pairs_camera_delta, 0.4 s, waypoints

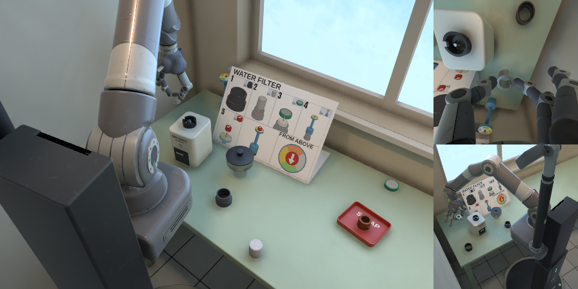R -156 -191 1379, 4 73 68, -85 -33 40, 32, tips 0 -29 175, 30 94 176, 0 26 178, -30 100 175. Base. Camera 993, -4 -74 -68

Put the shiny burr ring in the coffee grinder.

position x=+28 y=+29 z=-51 rotation rx=+1.5 ry=+31.0 rz=+28.8 grip=-15 thumb thumb_x=+0 thumb_y=+6 thumb_z=-2 index index_x=+0 index_y=+0 index_z=+0 middle middle_x=+0 middle_y=-11 middle_z=-3 ring ring_x=+0 ring_y=-1 ring_z=+1 | base forward=+0 left=+0 turn_left=+0.0
